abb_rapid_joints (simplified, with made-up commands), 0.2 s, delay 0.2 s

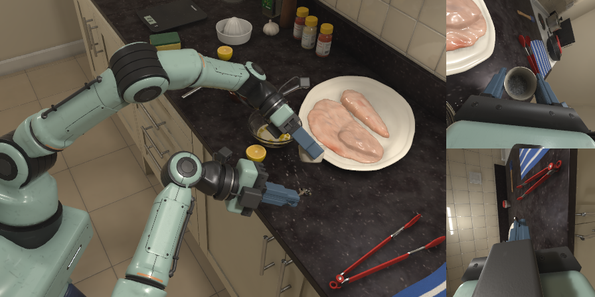R joints -2 94 88 89 19 -81 -43, 533 226 1040, 89 28 -37, -24 -42 -88, 1. L joints -3 43 -61 83 100 71 110, 565 397 1013, 80 -39 -45, 1 -75 67, 59. Torso joints 340. Camera 551 -339 1722, -19 68 -70, 96 26 0
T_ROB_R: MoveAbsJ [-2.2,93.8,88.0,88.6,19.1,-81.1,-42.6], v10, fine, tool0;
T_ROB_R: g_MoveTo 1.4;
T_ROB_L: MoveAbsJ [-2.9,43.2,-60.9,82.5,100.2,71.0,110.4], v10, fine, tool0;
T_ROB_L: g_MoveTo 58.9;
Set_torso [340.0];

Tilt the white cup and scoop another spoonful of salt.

T_ROB_R: MoveAbsJ [-2.2,93.7,88.1,88.6,19.1,-81.0,-42.6], v10, fine, tool0;
T_ROB_R: g_MoveTo 0.1;
T_ROB_L: MoveAbsJ [4.2,43.1,-53.2,84.2,110.4,79.1,116.9], v200, fine, tool0;
T_ROB_L: g_MoveTo 48.2;
